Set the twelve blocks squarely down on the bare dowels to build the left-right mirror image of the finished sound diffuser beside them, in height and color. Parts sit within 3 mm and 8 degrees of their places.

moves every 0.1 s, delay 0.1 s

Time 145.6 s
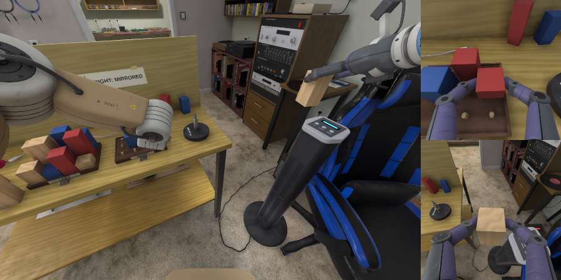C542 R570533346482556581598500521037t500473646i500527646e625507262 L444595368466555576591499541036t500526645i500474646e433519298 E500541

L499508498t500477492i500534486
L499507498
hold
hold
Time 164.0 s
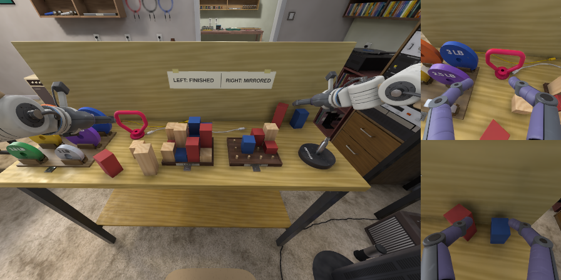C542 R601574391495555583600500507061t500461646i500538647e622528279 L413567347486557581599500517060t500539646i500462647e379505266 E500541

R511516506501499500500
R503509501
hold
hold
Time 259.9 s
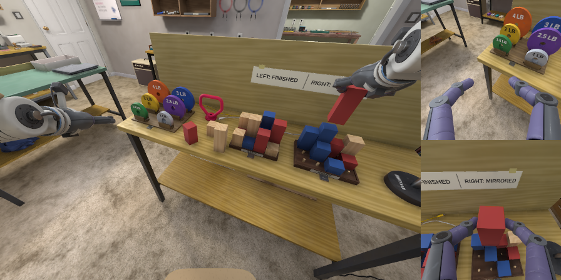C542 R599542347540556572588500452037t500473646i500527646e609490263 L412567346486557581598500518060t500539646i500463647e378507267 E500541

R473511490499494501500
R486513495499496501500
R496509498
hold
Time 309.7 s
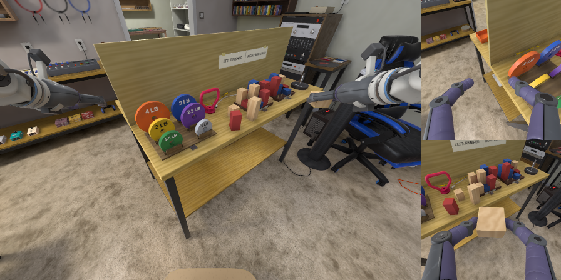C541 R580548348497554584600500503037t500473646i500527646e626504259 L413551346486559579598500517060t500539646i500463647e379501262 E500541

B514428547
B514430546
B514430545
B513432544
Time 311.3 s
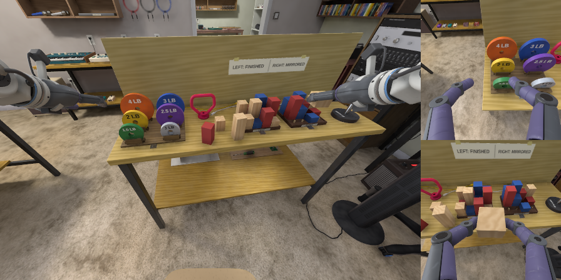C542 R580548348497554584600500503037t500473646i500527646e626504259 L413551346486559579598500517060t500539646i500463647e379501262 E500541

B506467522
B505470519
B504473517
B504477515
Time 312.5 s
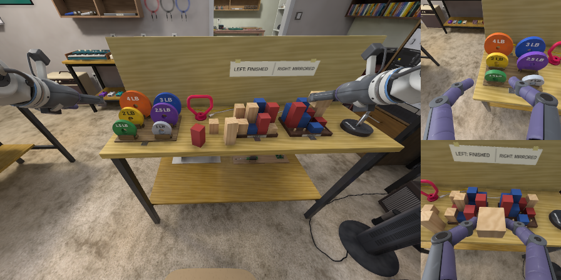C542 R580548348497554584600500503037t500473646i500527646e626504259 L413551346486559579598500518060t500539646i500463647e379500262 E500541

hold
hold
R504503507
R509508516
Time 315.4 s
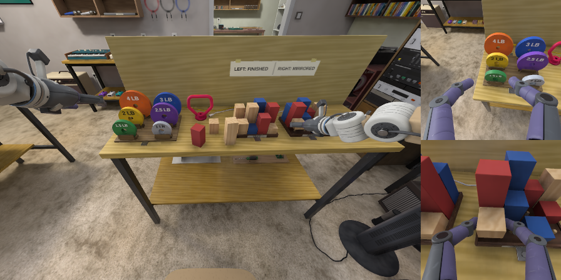C542 R597594380498555584600499502036t500474646i500526646e624530277 L413551346486559579598500517060t500539646i500463647e379500261 E500541

R500510498
R500508498
R501507498
R501507498
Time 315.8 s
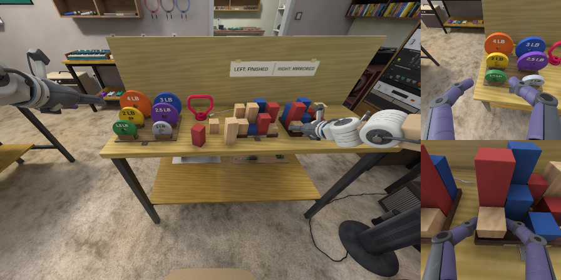C542 R597596381498553584600499502036t500474645i500527646e624533278 L413551346486559579598500517060t500539646i500463647e380500262 E500541

hold
hold
R500504499t500518494i500472490
R500501499t500506499i500490498e496496504
R500499499t500499500i500501500
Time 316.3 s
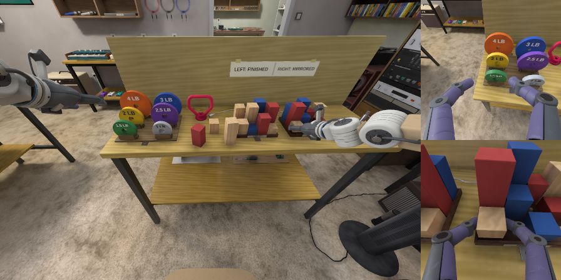C541 R597596381498553585600499502036t500475645i500527646e624533278 L413551346486559579598500517060t500539646i500463647e380501262 E500541

R499497499t500497500i500503500
R499491499t500496500i500503500
R500484499
R500481498500499501500
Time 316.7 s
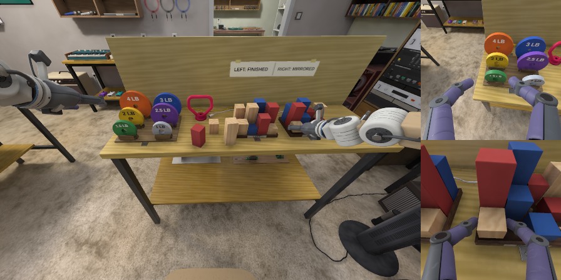C542 R596596381498555584600499502042t500471646i500530646e624531278 L413552346486559579598500517060t500539646i500463647e379501262 E500541

R499484497t500499500
R499489498t500499500
Rt500498500i500501500
R500498500
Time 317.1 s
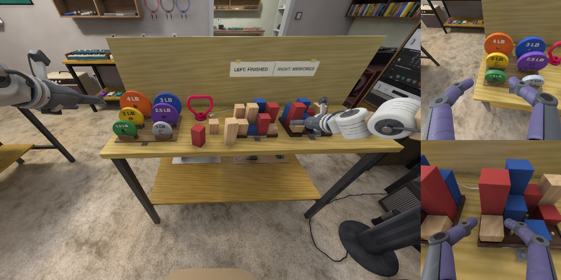C542 R596590380497555584600500503045t500469646i500531646e625528276 L413551346486559579598500517060t500539646i500463647e379501262 E500541

hold
Rt500504500i500496500
hold
Rt500504500
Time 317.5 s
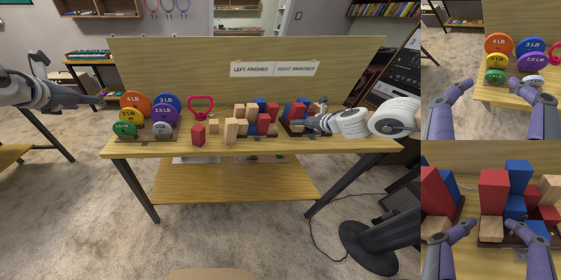C542 R596590380497555584600500503046t500469646i500531646e625528276 L413551346486559579598500517060t500539646i500463647e379501262 E500541

Rt500504500i500496500
Rt500504500i500496500
Rt500504500i500496500
Rt500504500i500496500
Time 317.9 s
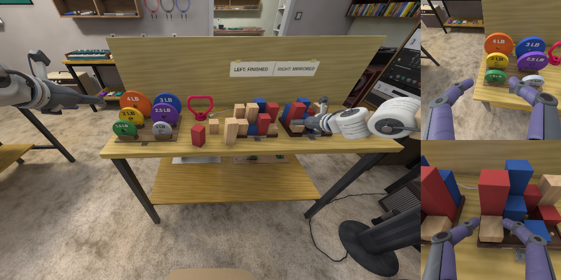C542 R596590380497555584600500503035t500474646i500526646e625528276 L413551346486559579598500517060t500539646i500463647e379501262 E500541

Rt500504500i500496500
Rt500504500i500496500
Rt500504500i500496500
Rt500504500i500496500
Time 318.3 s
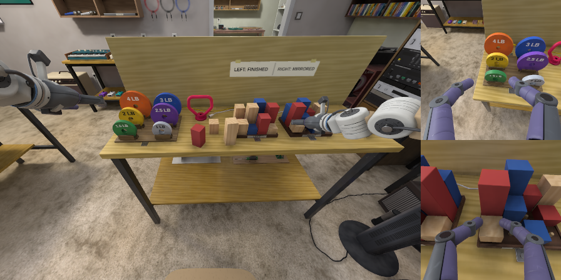C542 R596590380497555584600500503026t500479646i500521646e625528276 L413551346486559579598500517060t500539646i500463647e379501262 E500541

Rt500504500i500496500
Rt500504500i500496500
Rt500504500i500496500
Rt500504500i500496500
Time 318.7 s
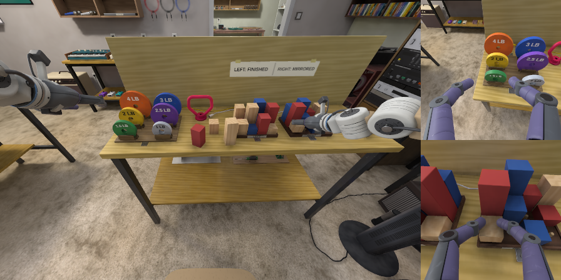C542 R596590380497555584600500503016t500484646i500517646e625528276 L413551346486559579598500517060t500539646i500463647e379501262 E500541

Rt500504500i500496500
Rt500504500i500496500
Rt500504500i500496500
Rt500504500i500496500
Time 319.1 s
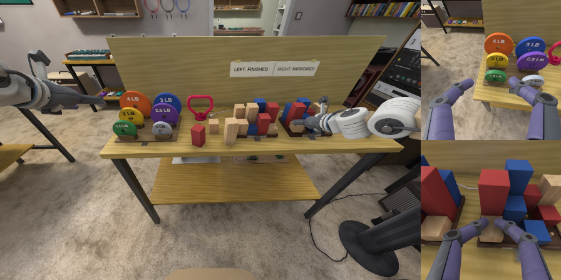C542 R596590380497555584600500503007t500489646i500512646e625528276 L413551346486559579598500517060t500539646i500463647e379501262 E500541

Rt500504500i500496500
Rt500504500i500496500
Ri500496500
R500499499t500501500i500499500
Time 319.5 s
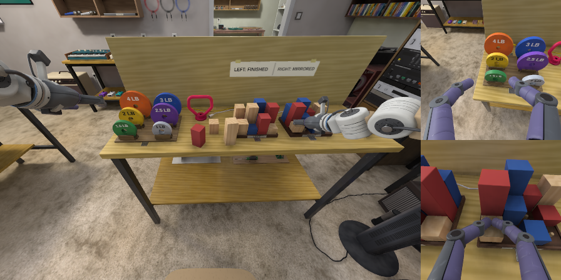C542 R596590380497555584600500503000t500493646i500509646e625528276 L413551346486559579598500517060t500539646i500463647e379501262 E500541

R501502498501501500500t500507496i500489495
R501507498t500504498i500494497
R502510497t500508497i500489495
R503514496t500516492i500476487
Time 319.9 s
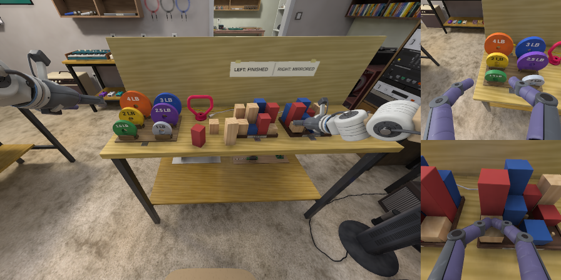C542 R596590381498553585600501502000t500495645i500507646e625529276 L413551346486559579598500517060t500539646i500463647e380501262 E500541

R504519496t500525484i500465476
R504522496t500525484
R504525496
R503525495
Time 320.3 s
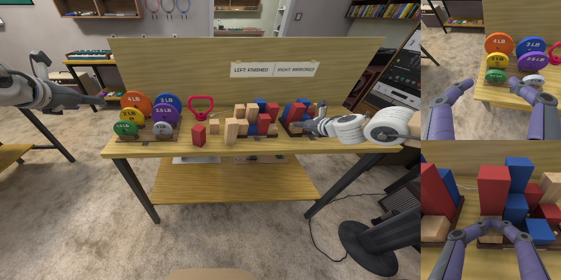C541 R597592382498551586600501502000t500495645i500505645e626531277 L413552346486559579598500517060t500539646i500463647e380501263 E500541

R503523495
Rt500523486
hold
hold
R502521495
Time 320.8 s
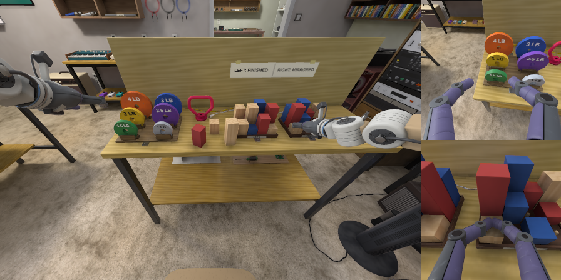C541 R597593382498550587600501502000t500497644i500506645e626533278 L413552347486559579598500517060t500539646i500463647e380501264 E500541

hold
hold
R501512496t500518489i500470481
R501505497t500498498i500493494
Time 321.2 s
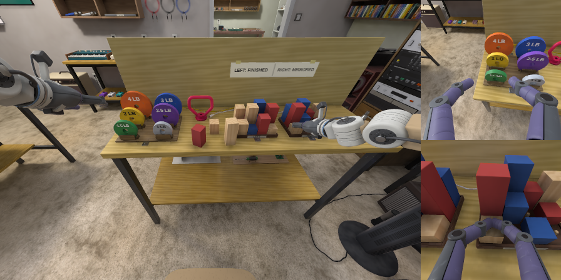C541 R597593382498550586600501502000t500497644i500506645e626532278 L413552347486559579598500517060t500539646i500463647e380501263 E500541

R501501499t500478502i500521501
R499498499t500466502i500532502
R498495498t500464503
R499493498t500474500i500524501
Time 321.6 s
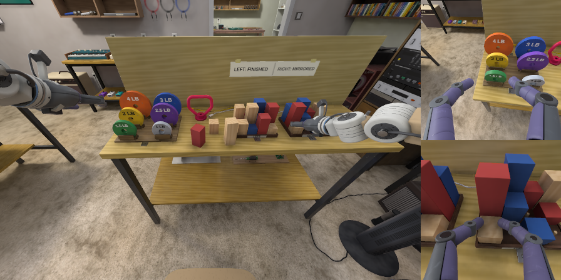C542 R597592381498554584600500502037t500472646i500525646e625531277 L413551346486559579598500518060t500539646i500463647e379501262 E500541

R499486499t500493500i500510500
R499479499t500502500i500503500
R496469498500499500500i500499500
R491461497500498500500i500498500
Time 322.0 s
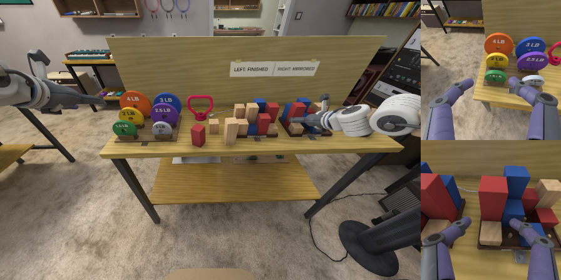C542 R596586381498554584600500503064t500459646i500540647e625528276 L413551346486559579598500518060t500539646i500463647e379501261 E500541

R481461496500495499500e493478499
R470466494499491499500
R460478493499488500500
R453490492500487500500
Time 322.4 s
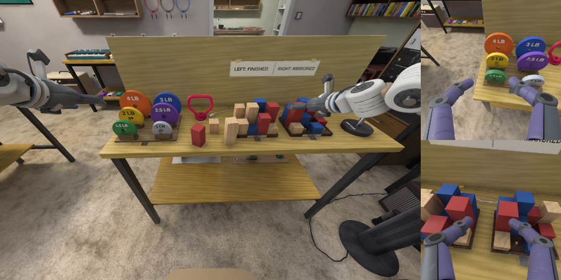C542 R586570379489554583599500513061t500461646i500538647e623519274 L413551346486559579598500518060t500539646i500463647e379500261 E500541

R450498492500486500500
R450500492499486500500
R452501492499486500500
R452500492500485500500
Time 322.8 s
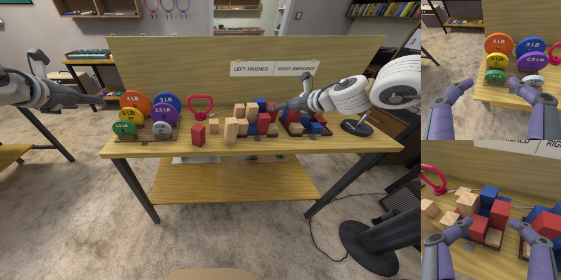C542 R564569376473555579594499533061t500461646i500538647e619517278 L413551346486559579598500518060t500539646i500463647e379500261 E500541

R451500492500485500500
R451500492500486500500e480498515
R451501492500486500500e478497515
R452500492500486500500
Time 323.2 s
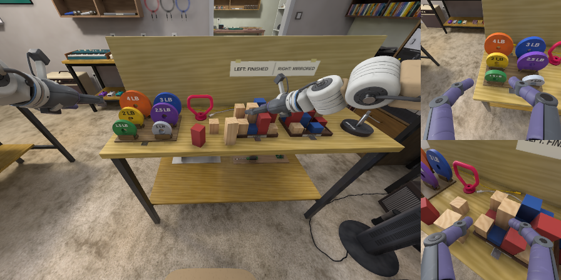C542 R541570373456555571585499553061t500461646i500538647e612517284 L413551346486559579598500518060t500539646i500463647e380500261 E500541

R452500492500486500500
R452501492499486500500
R452500493499485500500
R453500493500486500500
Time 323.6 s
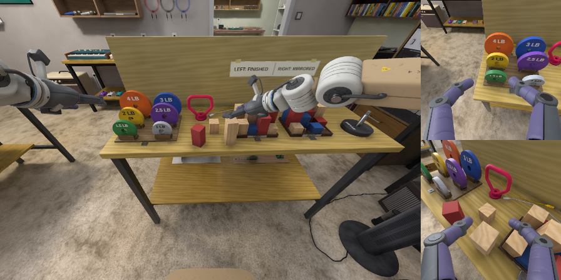C542 R520571370443557559572499570061t500461646i500538647e602517290 L413551346486559579598500518060t500539646i500463647e380500261 E500541

R451501492500486500500
R452503492500486500500
R457507493500487500500
R464513494500489500500
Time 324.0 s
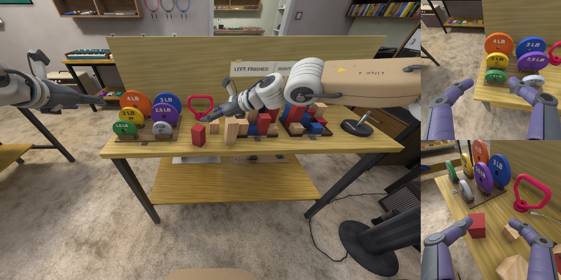C542 R501572367433557548557499582061t500461646i500538647e589519296 L413551346486559579598500518060t500539646i500463647e380500261 E500541

R479515496500494500500
R491514497500498501500
R498509498500499501500
hold
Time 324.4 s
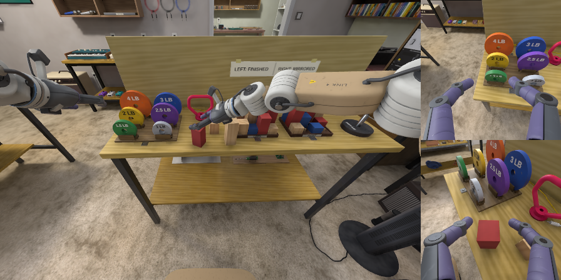C542 R490579365428557540548500588061t500461646i500538647e580524299 L413551346486559579598500518060t500539646i500463647e380500261 E500541

hold
hold
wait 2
R502498498
R503498498
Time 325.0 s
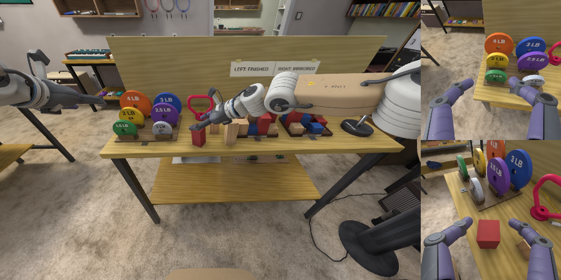C542 R490580365428557539548500588061t500461646i500538647e580525299 L413551346486559579598500517060t500539646i500463647e380500261 E500541

hold
R501499499
hold
R501500498
R501507496
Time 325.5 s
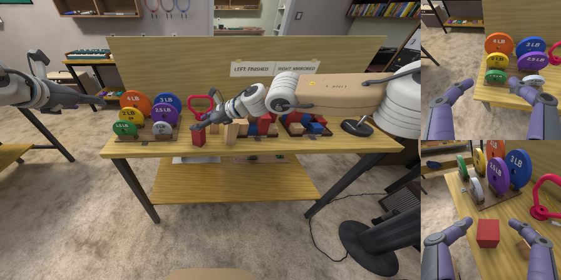C542 R490580365428557539548500588061t500461646i500538647e581525299 L413551346486559579598500517060t500539646i500463647e380500261 E500541

R502515494500499500500
R502518495
R501516497
R501509499
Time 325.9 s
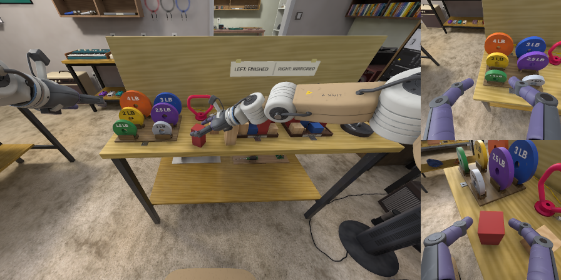C542 R490586364428557539547500588061t500461646i500538647e581528300 L413551346486559579598500517060t500539646i500463647e380500261 E500541

R501503499
hold
hold
R501498499t500506500i500494500
Rt500512500i500488500
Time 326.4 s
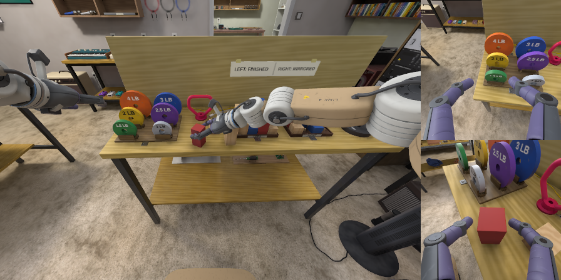C542 R490588364428557539547500588061t500461646i500538647e581530300 L413551346486559579598500517060t500539646i500463647e380500261 E500541

Rt500512500i500488500
Rt500502499i500497499
Rt500504499i500492498
Rt500508498i500487497
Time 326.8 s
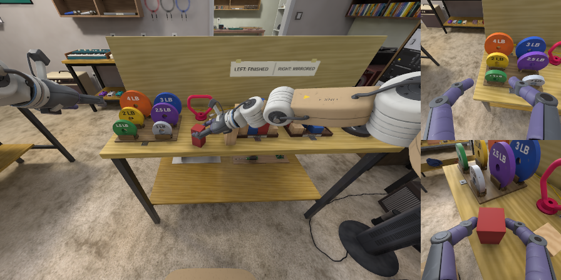C542 R490588364428557539547500588040t500472646i500529647e581530300 L413551346486559579598500517060t500539646i500463647e380500261 E500541

Rt500510498i500486497
hold
Rt500509498i500487497
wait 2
R501489499
R501478499
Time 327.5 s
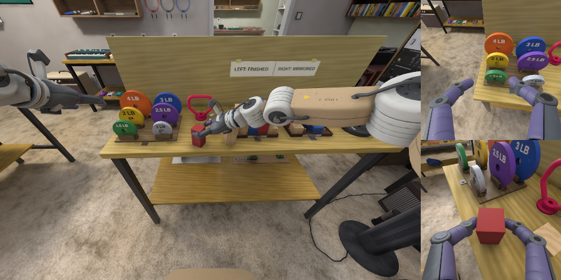C542 R490588364428557539547500588037t500473646i500526646e581530300 L413551346486559579598500517060t500539646i500463647e380500261 E500541

R501465498
R502454498
R505448499500501500500
R510447500500502500500
